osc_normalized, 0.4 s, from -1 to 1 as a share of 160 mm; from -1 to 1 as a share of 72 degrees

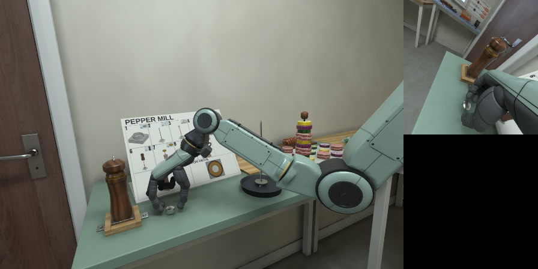R 707 54 27, 0 0 -100, 92 39 0, 36, tips 20 29 148, 31 84 150, 8 84 150, -13 48 80. Base. Camera 404 488 325, 40 -90 -19, -92 -39 -6

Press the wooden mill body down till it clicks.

[-0.020, -0.014, 0.236, 0.000, 0.000, 0.000, 0.37, 0.000, 0.000, 0.007, 0.000, 0.000, 0.000, 0.000, 0.000, 0.000, 0.000, 0.000, 0.000, 0.000, 0.000, 0.000]
